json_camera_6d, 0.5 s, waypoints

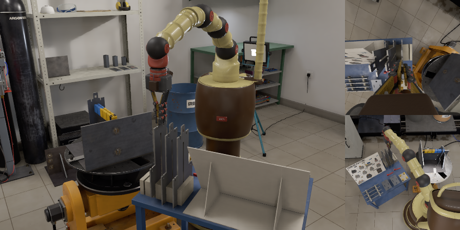R -50 16 1266, 1 94 35, -89 -15 43, 5. Base. Camera 1439, -1 -94 -34
{"arm": {"position": [-0.050, 0.016, 1.266], "rotation": [-0.453, 0.314, -0.835, -0.892, -0.145, 0.429], "gripper": 0.005}, "base": [0.000, 0.000, 0.000]}

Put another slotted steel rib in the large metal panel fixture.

{"arm": {"position": [-0.052, -0.041, 1.247], "rotation": [-0.453, 0.312, -0.835, -0.892, -0.145, 0.429], "gripper": 0.000}, "base": [0.000, 0.000, 0.000]}
